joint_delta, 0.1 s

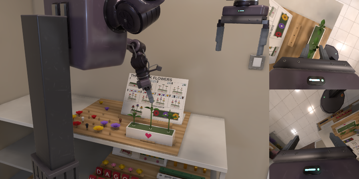R joints 27 138 -18 125 -76 43 111, 290 -439 558, 0 0 -100, 0 100 0, 110. L joints 74 31 -100 107 -56 -27 -70, 433 11 243, 24 -25 -94, -72 -69 0, 35. Torso joints 934. Base. Camera -395 -692 622, 68 68 -29, 71 -70 3

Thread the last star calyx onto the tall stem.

R499500500499500500499500 L496499498496506498495497 B500500500
